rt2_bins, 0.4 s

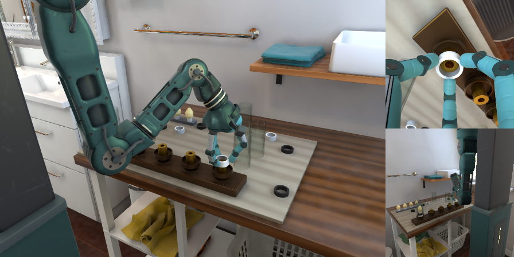R 350 -167 101, 0 0 -100, -44 90 0, 33, tips 0 -25 152, 21 12 152, -21 12 152. Base. Camera -256 -492 528, 74 51 -44, 55 -84 -4

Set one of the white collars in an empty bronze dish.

0 128 128 122 128 128 128 224 128 128 128 128 128 128 128 128 128 128 128 128
